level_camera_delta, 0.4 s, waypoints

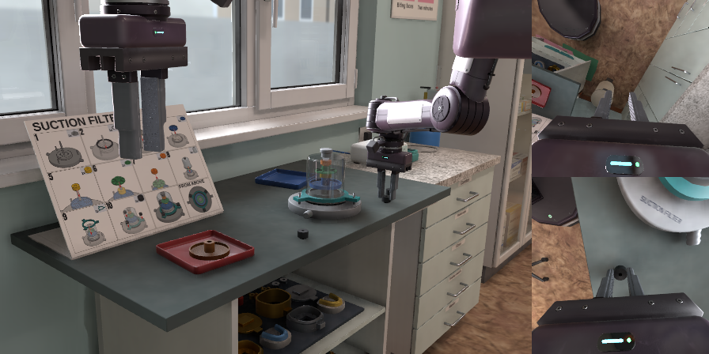R 333 413 1422, 0 100 0, -78 0 62, 23. L -122 103 533, 0 100 0, -37 0 -93, 30. Base. Camera 438, 0 25 97, 100 -1 0

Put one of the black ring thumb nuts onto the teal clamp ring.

R488480484500447499489 L500500500 B500500500
